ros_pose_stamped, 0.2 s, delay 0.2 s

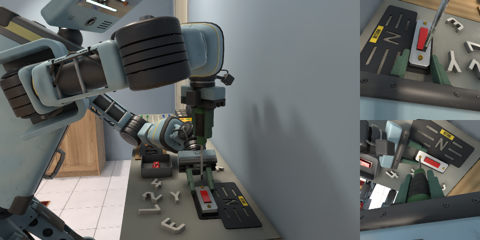R 458 -216 180, 1 2 -100, 53 -85 -1, 29. L 458 -214 20, -10 -86 -50, -99 12 -1, 42. Base. Camera 235 -927 381, 22 95 -22, 97 -23 -1
right_pose: {position: {x: 0.4579, y: -0.2165, z: 0.1803}, orientation: {x: -0.961, y: -0.276, z: -0.005, w: 0.006}}
right_gripper: {position: 0.0288}
left_pose: {position: {x: 0.4584, y: -0.2135, z: 0.0200}, orientation: {x: 0.573, y: -0.649, z: 0.333, w: 0.373}}
left_gripper: {position: 0.0416}
base: {forward: 0.0000, left: 0.0000, turn_left: 0.000}

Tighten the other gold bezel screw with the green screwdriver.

right_pose: {position: {x: 0.4583, y: -0.2180, z: 0.1616}, orientation: {x: -0.961, y: -0.276, z: -0.006, w: 0.006}}
right_gripper: {position: 0.0000}
left_gripper: {position: 0.0300}
base: {forward: -0.0001, left: -0.0001, turn_left: 0.000}
